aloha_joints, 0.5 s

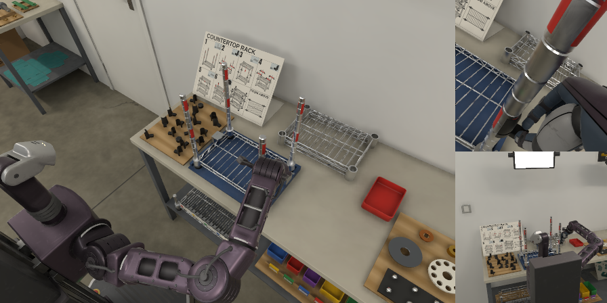R joints 139 69 -124 86 105 -68 22, 510 -362 200, -4 23 -97, 100 -6 -5, 0, tips 14 31 104, 14 48 105, 6 37 56, -8 35 50, -18 34 45. Torso joints 464. Base. Camera 62 -605 934, 48 43 -76, 61 -79 -6
[2.431, 1.205, -2.157, 1.506, 1.836, -1.190, 0.390, 0.00, 0.014, 0.031, 0.104, 0.014, 0.048, 0.105, 0.006, 0.037, 0.056, -0.008, 0.035, 0.050, -0.018, 0.034, 0.045, 0.464, 0.000, 0.000, 0.000]

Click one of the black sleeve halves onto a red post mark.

[2.467, 1.315, -2.113, 1.465, 1.845, -1.258, 0.292, 0.17, 0.012, 0.021, 0.105, 0.013, 0.057, 0.106, 0.006, 0.038, 0.060, -0.008, 0.034, 0.054, -0.018, 0.034, 0.048, 0.463, 0.000, 0.000, -0.001]
